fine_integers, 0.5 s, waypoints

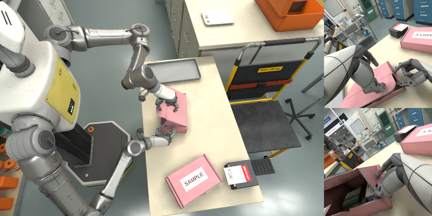R 560 -97 841, 42 81 -40, 88 -48 -3, 18, tips 14 25 134, 18 72 134, 7 47 80, -11 44 71. L 554 -52 956, -2 -13 -99, -98 17 0, 36, tips 13 -16 133, 16 -88 135, 7 -47 80, -11 -44 72. Base. Camera 482 -462 1728, 5 48 -88, 99 -11 0
55978,-9730,84110,-19288,-11202,-12326,1818,1439,2528,13429,1813,7248,13441,655,4685,7996,-1059,4366,7144,55443,-5190,95631,19528,-23271,1382,3569,1292,-1559,13319,1608,-8768,13517,712,-4728,7990,-1069,-4370,7182,0,0,0

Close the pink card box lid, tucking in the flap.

55969,-9604,83072,-19358,-11143,-12189,2090,1433,2562,13379,1501,7903,13636,715,4746,7887,-1057,4366,7154,54197,-5020,91777,20163,-24288,4150,3798,1252,-1377,13322,1610,-8768,13515,713,-4729,7999,-1069,-4377,7183,7,2,3
